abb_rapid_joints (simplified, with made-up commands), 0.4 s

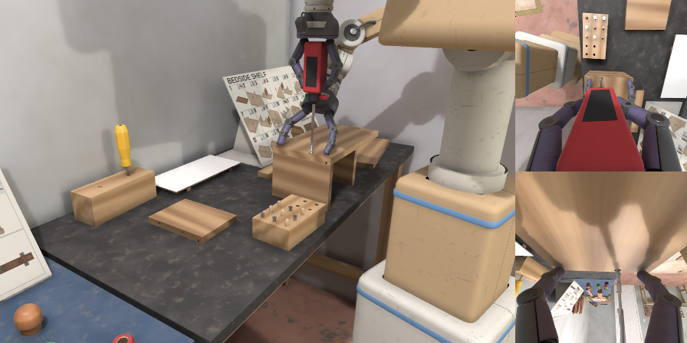R joints 62 5 -98 58 -42 14 -53, 362 46 148, -15 63 -76, -97 -23 0, 111, tips 0 -64 146, 0 63 147. L joints 103 -3 -111 96 -68 11 27, 334 50 297, -1 1 -100, 95 31 0, 34, tips 0 26 144, 0 -25 146. Torso joints 682. Base. Camera -267 733 430, 71 -61 -36, -65 -76 0
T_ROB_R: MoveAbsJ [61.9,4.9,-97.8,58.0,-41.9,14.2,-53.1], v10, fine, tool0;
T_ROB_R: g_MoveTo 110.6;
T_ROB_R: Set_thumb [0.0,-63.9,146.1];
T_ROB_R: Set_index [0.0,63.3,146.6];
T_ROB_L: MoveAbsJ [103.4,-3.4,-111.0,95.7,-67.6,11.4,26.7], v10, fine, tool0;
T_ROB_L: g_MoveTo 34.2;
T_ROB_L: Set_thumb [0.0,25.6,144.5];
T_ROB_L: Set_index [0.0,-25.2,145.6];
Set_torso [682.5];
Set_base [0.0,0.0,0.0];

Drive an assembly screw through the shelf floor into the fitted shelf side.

T_ROB_R: MoveAbsJ [61.6,4.6,-98.1,57.3,-41.6,14.2,-53.5], v10, fine, tool0;
T_ROB_R: g_MoveTo 95.6;
T_ROB_R: Set_thumb [0.0,-63.0,146.1];
T_ROB_R: Set_index [0.0,59.5,147.5];
T_ROB_L: MoveAbsJ [102.8,-3.4,-111.3,95.6,-67.3,10.9,26.6], v20, fine, tool0;
T_ROB_L: g_MoveTo 19.4;
T_ROB_L: Set_thumb [0.0,-18.1,117.6];
T_ROB_L: Set_index [0.0,33.7,97.7];
